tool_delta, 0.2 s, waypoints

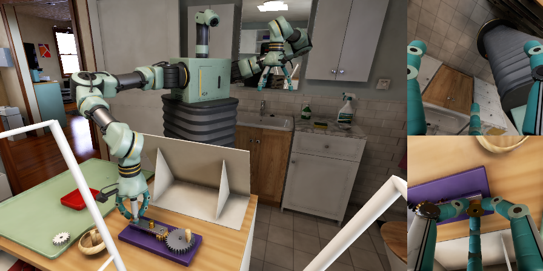R -202 462 541, 0 100 0, -38 0 93, 21, tips 0 -18 146, 16 9 146, -17 9 146. L 306 121 991, 0 100 0, -78 0 -62, 142, tips 0 82 147, 71 -41 147, -71 -41 147. Base. Camera 526, 1 34 94, 100 -2 0

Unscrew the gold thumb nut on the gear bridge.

R500501499500500414485t500513494i484490491m515493492 L500500500500500500500 B500500500
